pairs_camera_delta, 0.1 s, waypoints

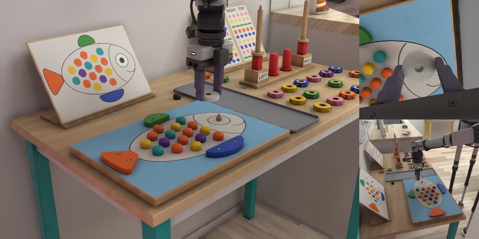R 71 -65 1039, 0 92 40, 73 -27 63, 51. Base. Camera 1200, -1 -92 -40

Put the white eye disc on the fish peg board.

position x=+22 y=+11 z=-20 rotation rx=-0.6 ry=+0.4 rz=-0.4 grip=-10 | base forward=+0 left=+0 turn_left=+0.0
